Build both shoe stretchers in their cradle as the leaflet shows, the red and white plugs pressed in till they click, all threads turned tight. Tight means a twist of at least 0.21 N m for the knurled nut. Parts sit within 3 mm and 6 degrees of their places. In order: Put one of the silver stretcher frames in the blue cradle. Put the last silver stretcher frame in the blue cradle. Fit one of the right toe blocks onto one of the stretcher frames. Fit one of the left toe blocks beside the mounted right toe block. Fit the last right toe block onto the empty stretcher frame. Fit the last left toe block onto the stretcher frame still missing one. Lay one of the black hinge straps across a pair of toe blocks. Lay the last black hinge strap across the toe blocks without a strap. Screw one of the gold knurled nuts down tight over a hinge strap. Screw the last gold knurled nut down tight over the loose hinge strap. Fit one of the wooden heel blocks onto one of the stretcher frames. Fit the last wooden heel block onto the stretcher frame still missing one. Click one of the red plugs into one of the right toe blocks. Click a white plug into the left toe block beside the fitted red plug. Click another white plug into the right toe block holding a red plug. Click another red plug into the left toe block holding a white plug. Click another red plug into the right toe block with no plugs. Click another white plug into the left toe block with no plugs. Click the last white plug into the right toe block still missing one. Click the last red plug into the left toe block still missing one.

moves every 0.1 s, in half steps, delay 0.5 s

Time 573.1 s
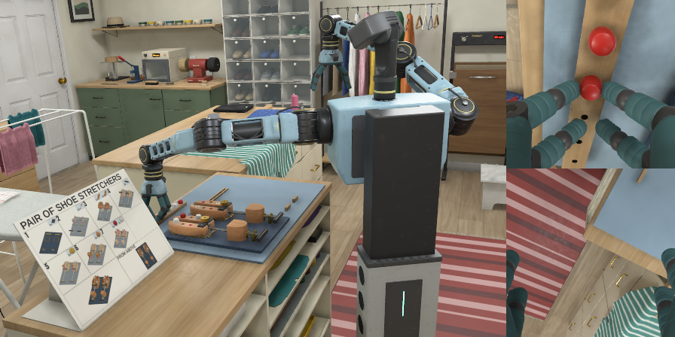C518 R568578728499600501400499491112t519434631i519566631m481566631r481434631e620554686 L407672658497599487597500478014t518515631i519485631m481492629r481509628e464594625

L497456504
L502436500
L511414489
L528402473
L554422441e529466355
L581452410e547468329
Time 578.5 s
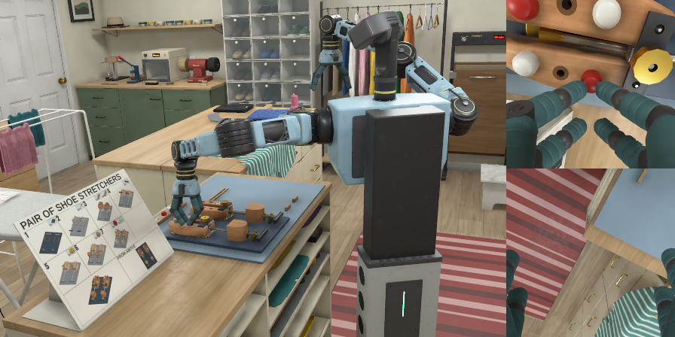C518 R568578727499600501400499491112t519434631i519566631m481566631r481434631e620554686 L440661622497599487597500478006t518511631i519489631m481489631r481511631e484583577

Lt500495499i500508498m500508497r500492497
Lt500493498
hold
hold
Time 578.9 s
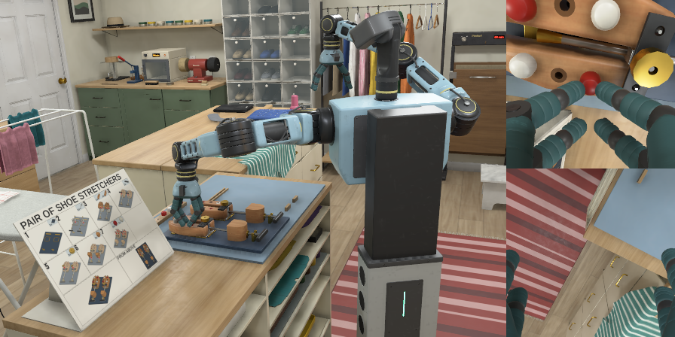C518 R569578727499600501400499491112t519434631i519566631m481566631r481434631e619555686 L441662622496599487597501478010t518513631i519487631m481489631r481511631e484584577

L497518504
L497520504
hold
L497522504
hold
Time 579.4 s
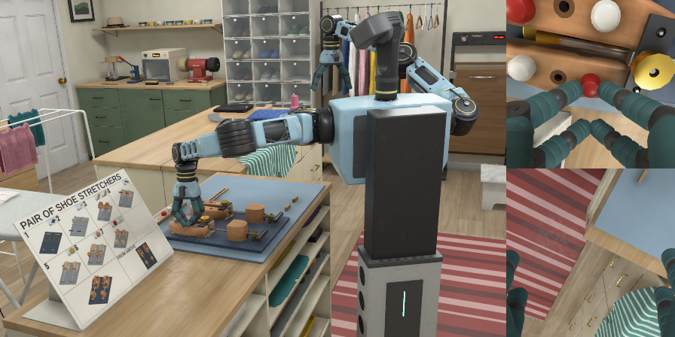C518 R569578727499600501400499491112t519434631i519566631m481566631r481434631e619555686 L441662622497599487597500478010t518513631i519486631m481493629r481507629e484584577

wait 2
R485496518 L497512504
L498504502t500496499i500507498m500503499r500497499
L498498502t500499500i500502500m500501500r500499500
L497490504t500501500i500499500m500499500r500501500e532496470
L500480502m500499500r500501500
L502472502i500499500
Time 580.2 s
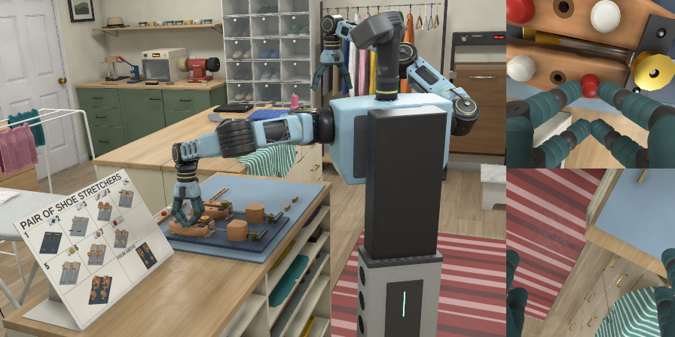C518 R569578727499600501400499491112t519434631i519566631m481566631r481434631e619555686 L441662622497599488597501478010t518513631i519486631m481493629r481507629e484584577

L502470502i500501500
L499474506t500505500i500496500m500491501r500509501
L491484519t500507500i500494500m500488501r500512501
L476492541m500489501r500511501
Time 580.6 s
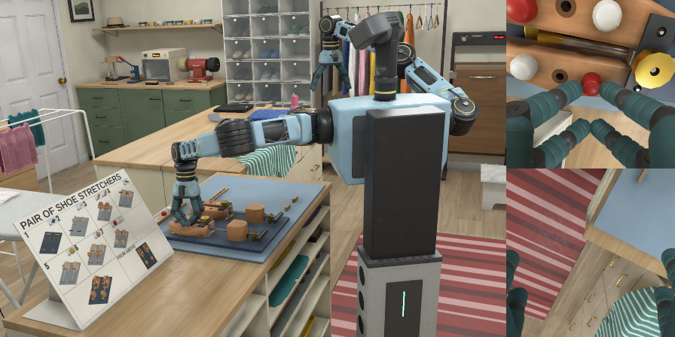C518 R568578728499600501400499491112t519434631i519566631m481566631r481434631e619555686 L440661622497599487597500478013t518515631i519485631m481492630r481508630e485583577

L451498580e465512536
L426500617e440518571
L408502645e428524599
L400502660m500499500r500501500e432526616
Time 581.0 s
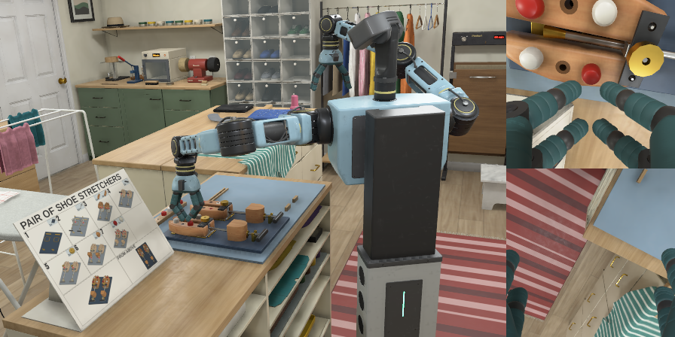C518 R568578728499600501400499491112t519434631i519566631m481566631r481434631e619555686 L440656623497599487597500478021t518519631i519481631m481484631r481516631e485582577

L398506664e440530631
L400510660
L418526634
L438538601
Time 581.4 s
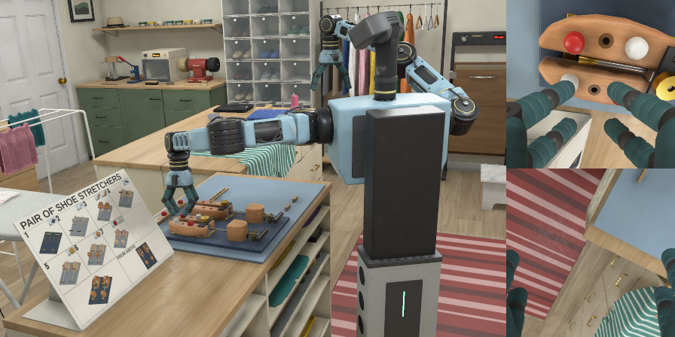C518 R568578728499600501400499491112t519434631i519566631m481566631r481434631e620554686 L428656639498599486598499478025t518521631i519479631m481480631r481520631e474585590

L464544560
L480538532
L490526513
hold
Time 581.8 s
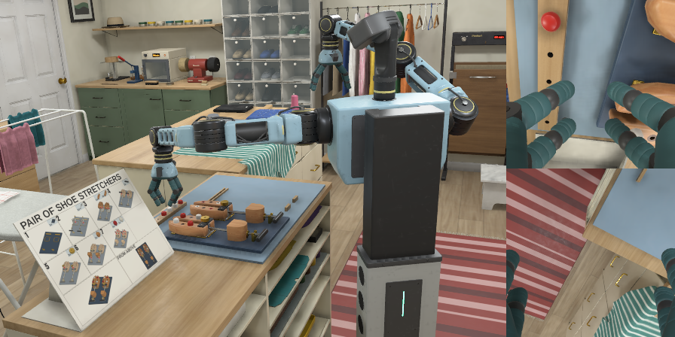C518 R568578728499600501400499491112t519434631i519566631m481566631r481434631e620554686 L414658662499599486598498478025t518521631i519479631m481479631r481521631e464590616

L496508503
hold
hold
hold
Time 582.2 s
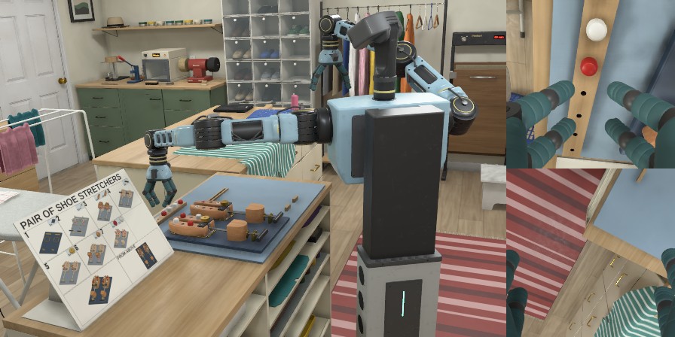C518 R568578728499600501400499491112t519434631i519566631m481566631r481434631e620554686 L411663667497599486598500478025t518521631i519479631m481479631r481521631e464593627

L497522504
L497538504
L497546504
L496540503
L497532504
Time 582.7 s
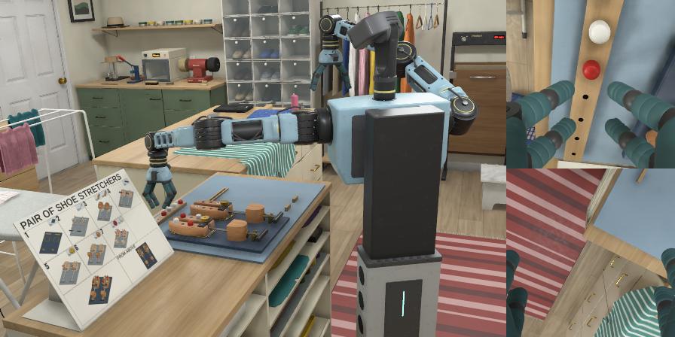C518 R568578728499600501400499491112t519434631i519566631m481566631r481434631e620554686 L411664667497599486597500478025t518521631i519479631m481479631r481521631e464593627

L497524504
L498518502
L497514504
hold
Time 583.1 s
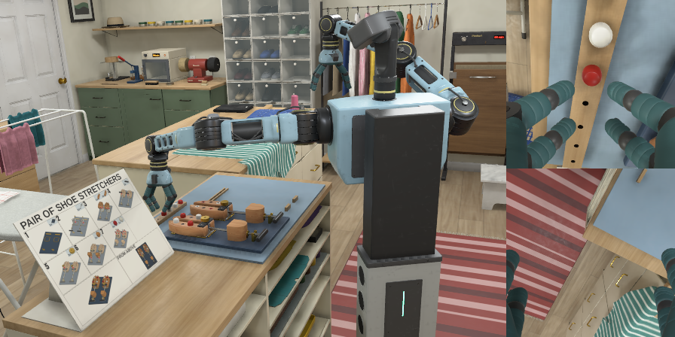C518 R568578728499600501400499491112t519434631i519566631m481566631r481434631e620554686 L411669667497599486597500478025t518521631i519479631m481479631r481521631e464594629

hold
hold
Lt500495500i500505500m500505500r500495500
hold
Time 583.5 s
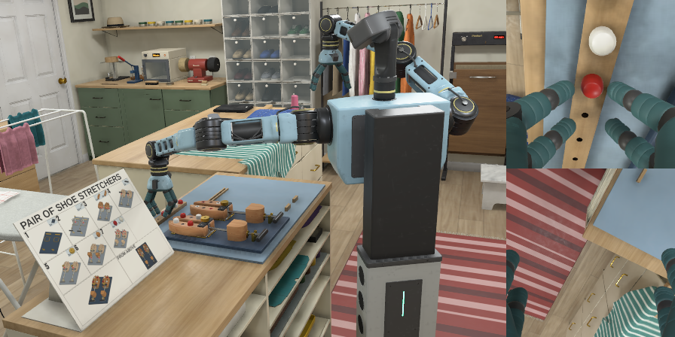C518 R568578728499600501400499491112t519434631i519566631m481566631r481434631e620554686 L410672667497599486597500478025t518521631i519479631m481479631r481521631e464595630

Lt500495500i500505500m500505500r500495500
Lt500495500i500505500m500505500r500495500
Lt500497500i500503500m500502500r500498500
Lt501497498i500506497m500504498r500496498
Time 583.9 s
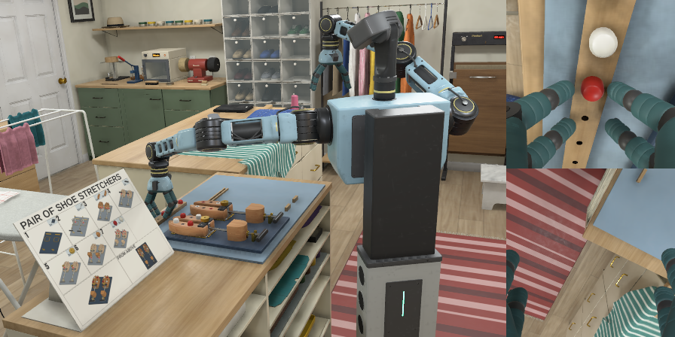C518 R568578728499600501400499491112t519434631i519566631m481566631r481434631e620554686 L410672667497599486597500478021t518519631i519481631m481481631r481519631e464595630

Lt501494497i500511495m500508496r500492496
Lt500492497i500514494m500511495r500489495
L497504504i500512495
Lr500496498
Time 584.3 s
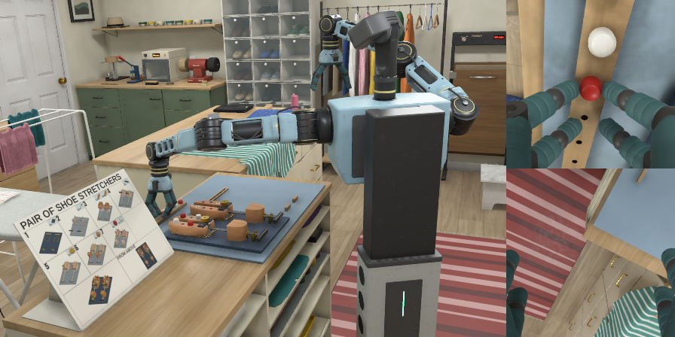C518 R568578728499600501400499491112t519434631i519566631m481566631r481434631e620554686 L411672667497599487597500478016t518516631i519483632m481486631r481514631e464595630

Lm500503499r500497499
hold
hold
L497492504
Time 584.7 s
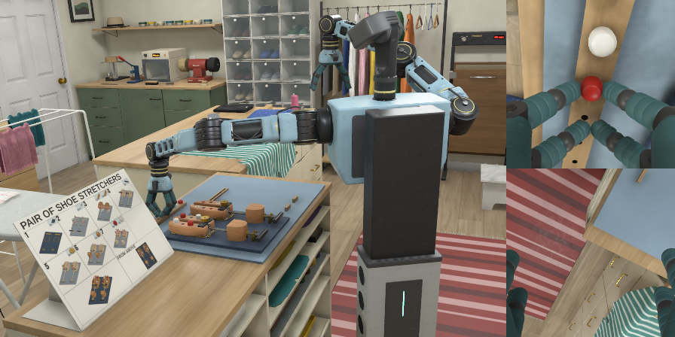C518 R568578728499600501400499491112t519434631i519566631m481566631r481434631e620554686 L411672667497599487597500478014t518516631i519485630m481493627r481507627e464595630

L497478504
L497456504
L500438502
L514422504500506500500
L537418509500516500500
L577436514498534500500
L614462519498552500500e511480388
